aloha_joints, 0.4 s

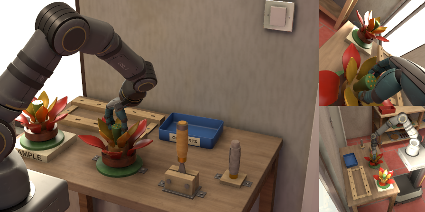R joints 47 34 29 104 29 49 -111, 464 -59 919, 1 0 -100, 37 93 0, 42, tips 12 12 105, 18 67 106, 3 66 105. Torso joints 574. Base. Camera -608 -730 1592, 81 40 -43, 44 -90 -1
[0.824, 0.599, 0.502, 1.811, 0.501, 0.858, -1.938, 0.52, 0.012, 0.012, 0.105, 0.018, 0.067, 0.106, 0.003, 0.066, 0.105, 0.574, 0.000, 0.000, 0.000]

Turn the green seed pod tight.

[0.624, 0.898, 0.523, 1.320, 0.032, 1.483, -2.365, 0.52, 0.012, 0.012, 0.105, 0.018, 0.066, 0.106, 0.003, 0.066, 0.105, 0.574, 0.000, 0.000, 0.000]
